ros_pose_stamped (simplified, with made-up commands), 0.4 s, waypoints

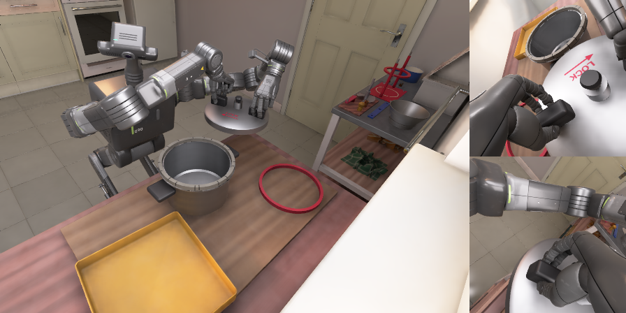R 291 214 222, 0 -2 -100, -28 96 -2, 20, tips 13 30 124, 22 65 125, 5 66 125, -10 43 56, -22 42 51. L 452 275 221, 0 -1 -100, -34 94 -1, 20, tips 14 -28 124, 24 -63 125, 0 -63 125, -10 -43 56, -22 -42 51. Base. Camera 957 -430 720, -49 58 -65, 71 70 9
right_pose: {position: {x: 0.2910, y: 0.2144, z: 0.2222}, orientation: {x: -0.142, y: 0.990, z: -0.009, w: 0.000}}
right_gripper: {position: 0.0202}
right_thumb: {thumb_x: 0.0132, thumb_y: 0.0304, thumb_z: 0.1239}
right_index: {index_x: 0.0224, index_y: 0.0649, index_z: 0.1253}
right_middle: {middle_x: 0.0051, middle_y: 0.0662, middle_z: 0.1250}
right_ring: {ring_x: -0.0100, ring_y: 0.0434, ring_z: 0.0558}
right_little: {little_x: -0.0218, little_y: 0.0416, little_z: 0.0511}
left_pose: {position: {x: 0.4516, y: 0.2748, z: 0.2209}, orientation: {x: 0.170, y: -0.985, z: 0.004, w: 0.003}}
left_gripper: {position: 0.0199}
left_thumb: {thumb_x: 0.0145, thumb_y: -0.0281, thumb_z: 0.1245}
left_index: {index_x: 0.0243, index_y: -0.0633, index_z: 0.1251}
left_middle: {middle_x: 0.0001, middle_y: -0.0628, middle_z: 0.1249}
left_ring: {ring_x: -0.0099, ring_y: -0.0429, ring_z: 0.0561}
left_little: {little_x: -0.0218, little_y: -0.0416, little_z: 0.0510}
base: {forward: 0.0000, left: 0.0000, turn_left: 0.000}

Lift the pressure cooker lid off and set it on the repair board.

right_pose: {position: {x: 0.3145, y: 0.2324, z: 0.1278}, orientation: {x: -0.142, y: 0.990, z: -0.004, w: 0.002}}
right_gripper: {position: 0.0055}
right_thumb: {thumb_x: 0.0237, thumb_y: 0.0695, thumb_z: 0.1048}
right_index: {index_x: 0.0204, index_y: 0.0424, index_z: 0.1163}
right_middle: {middle_x: 0.0050, middle_y: 0.0429, middle_z: 0.1134}
right_ring: {ring_x: -0.0103, ring_y: 0.0428, ring_z: 0.0559}
right_little: {little_x: -0.0211, little_y: 0.0407, little_z: 0.0518}
left_pose: {position: {x: 0.4759, y: 0.2943, z: 0.1261}, orientation: {x: 0.175, y: -0.985, z: 0.004, w: 0.003}}
left_gripper: {position: 0.0055}
left_thumb: {thumb_x: 0.0215, thumb_y: -0.0712, thumb_z: 0.1024}
left_index: {index_x: 0.0213, index_y: -0.0443, index_z: 0.1172}
left_middle: {middle_x: 0.0056, middle_y: -0.0437, middle_z: 0.1155}
left_ring: {ring_x: -0.0101, ring_y: -0.0424, ring_z: 0.0558}
left_little: {little_x: -0.0214, little_y: -0.0416, little_z: 0.0510}
base: {forward: -0.0001, left: 0.0000, turn_left: 0.000}
